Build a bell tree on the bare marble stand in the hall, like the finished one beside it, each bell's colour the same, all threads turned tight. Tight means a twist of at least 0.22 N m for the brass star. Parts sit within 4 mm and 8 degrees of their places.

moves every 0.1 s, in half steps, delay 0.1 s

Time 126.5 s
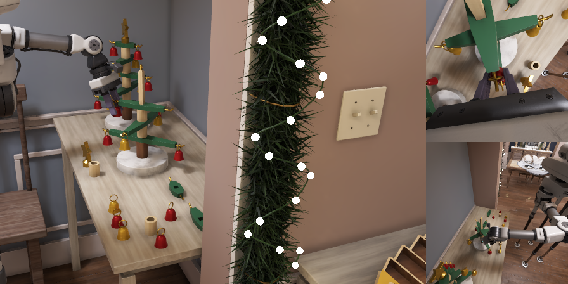C524 R426657650535593487464500407036e330587609

hold
hold
hold
hold
R494484502
R488462502500502500500
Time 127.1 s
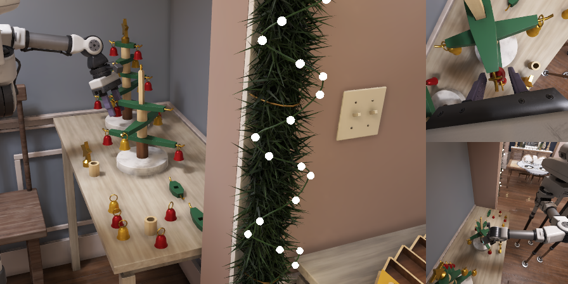C524 R425655650535593487464500407048e330586608

R485426500
R489398497501502502500
R495378491501504504500
R501372483
R511372474501504502500e509452489
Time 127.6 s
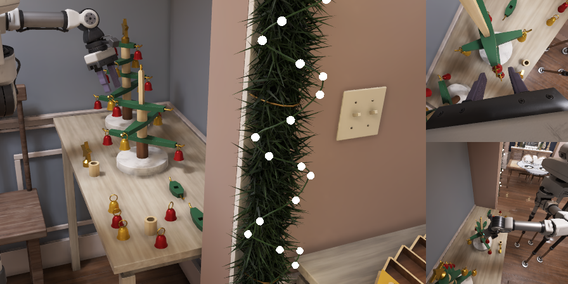C524 R423626648533593487461501408048e329574604

R518376463501506504500e515476500
R529386450501506504500e520484504
R537406437501506504508e526494511
R549438419501506504500e528490510
R555472406501506504500e530500516
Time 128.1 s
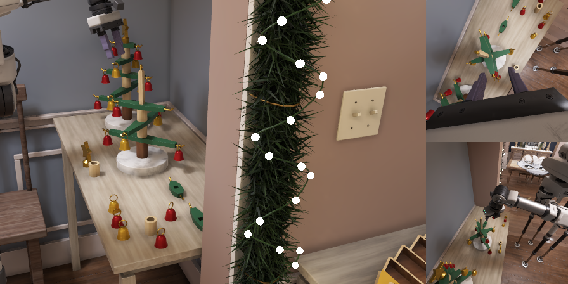C524 R432602634530595487457501410053e334569605

R561508398502506506500e531512520
R563538397501504504500
R562560400501504502500
R557572404501504502500
R554582409501504502500
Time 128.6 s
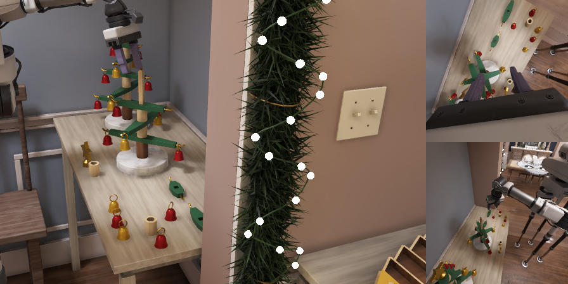C524 R448612607526596487453501412056e343570610

R553588413
R552592416499502502500
R549594419501502502500
R547596421
R546598424500502500500
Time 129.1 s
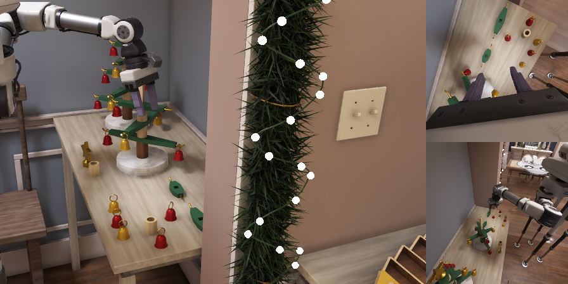C524 R461637585524596487451500413056e360573615

R544600424
R543602427500502500500
R542604431
R543606433
R538604440500500500500
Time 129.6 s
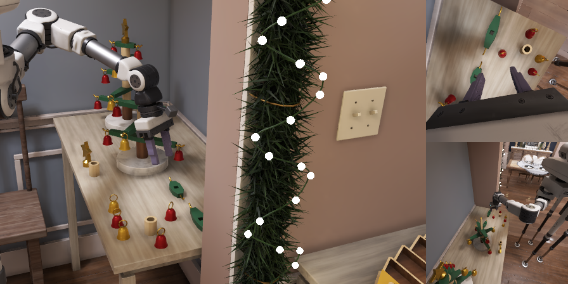C524 R474668564523596487450500413056e385582618

R531598449
R519576467
R510550484
R503522495
hold
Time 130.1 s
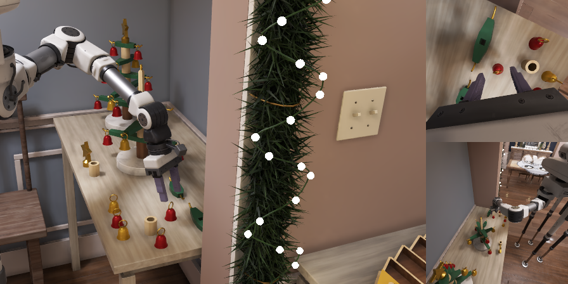C524 R477682557523597487450500413056e397592617

R501500502
R501500502
hold
hold
R501512502
R501528504
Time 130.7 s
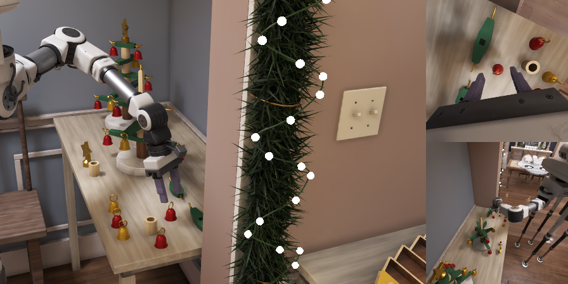C524 R478683558523596487450500413056e397592617

R501548504
R501560502
R501554502
R501538502
R500526500
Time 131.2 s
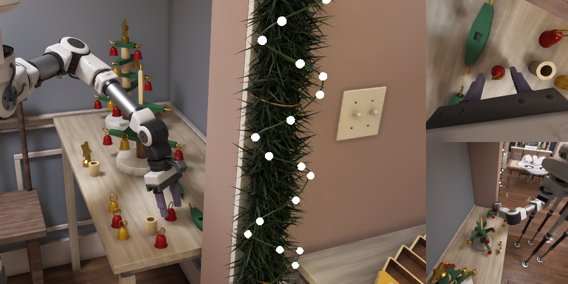C524 R478696558523597487450500414056e400600617

R498520501
R500512500
hold
hold
R500498500500500500460
R500498500500500500460
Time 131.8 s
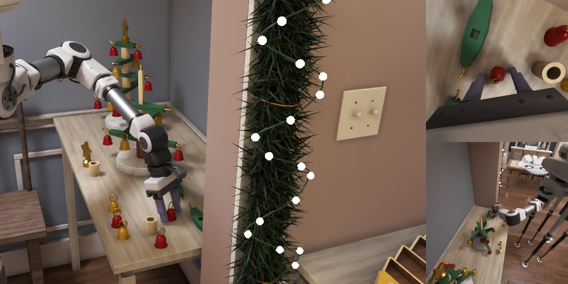C524 R478699558523596487450500414056e400602616

R500500500500500500460
hold
R500500500500500500460
R500500500500500500464
hold
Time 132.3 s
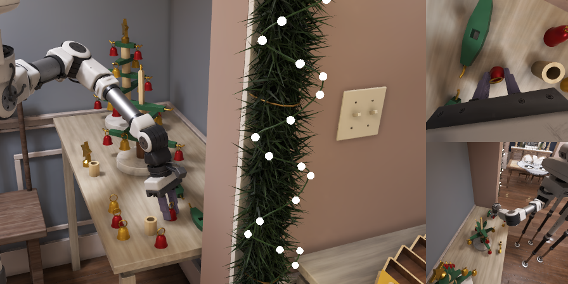C524 R478698558523596487450500414028e400602616

hold
hold
hold
R500490506500488500500
R499476517501472502500
R497456547500448500500
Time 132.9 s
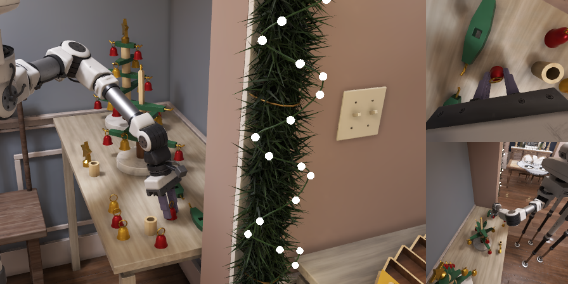C524 R478696560524597489458500409028e399601617

R494442579500428500500
R493432602500414500500
R496432612500408500500
R499436609500406500500
R501438602500404500500
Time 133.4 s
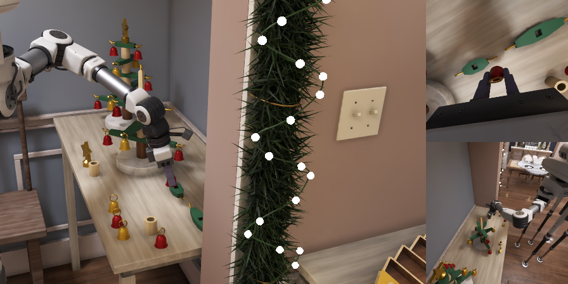C524 R476679585525597509534500406028e385593619

R506442588500404500500
R508446577500404500500
R512448567501406502500
R513452559499406502500
R516454552500406500500
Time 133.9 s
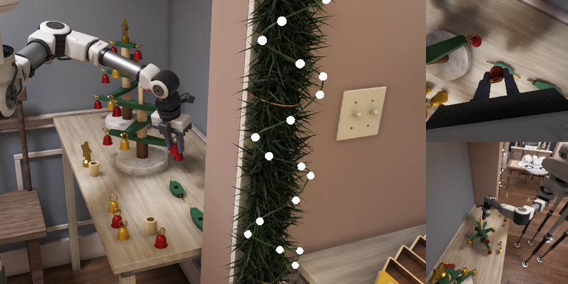C524 R479664607506597525597500474028e389587618

R515456550500406500500
R515458550500404500500
R513462550500404500500
R511464551500406500500
R505468551501406502500
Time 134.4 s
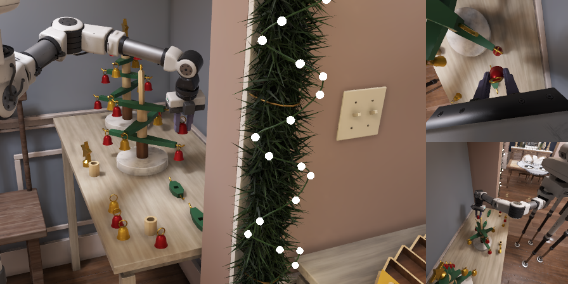C524 R482654619487597522586500551028e400584615

R497476547501410502500
R490484543500418500500
R483494532500440500500
R480502518500462500500
R488504508500482500500
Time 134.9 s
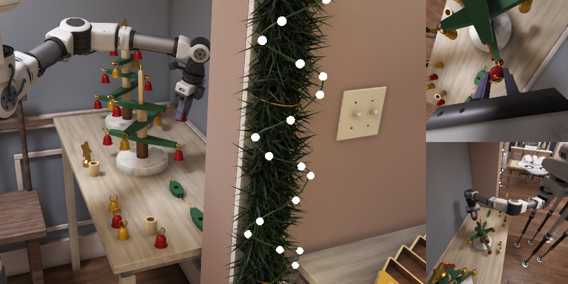C524 R479650629476597510539500592028e404584613

hold
hold
hold
R499504502502504501500
R496508507503506503500
R481510512
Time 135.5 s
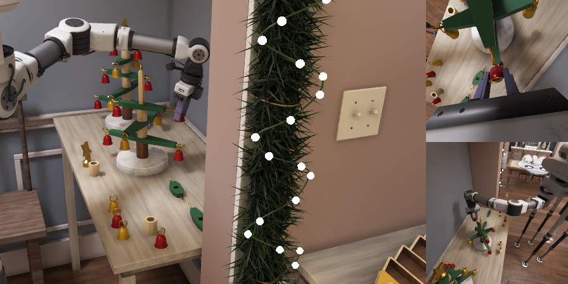C524 R478651630475596511538499592028e403584614

R467512514
R465512515
R472510511
R478510509
R480510508
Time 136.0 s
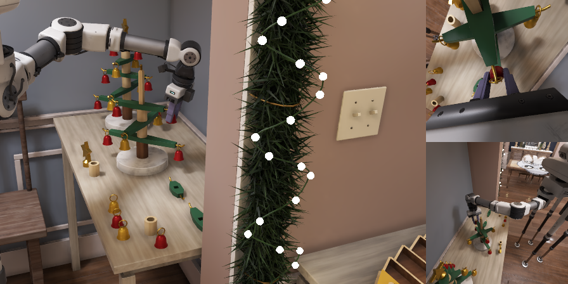C524 R471654633475596511539500592028e396585616

R485514507
R495516504500500500520
R500510500
hold
R500500500
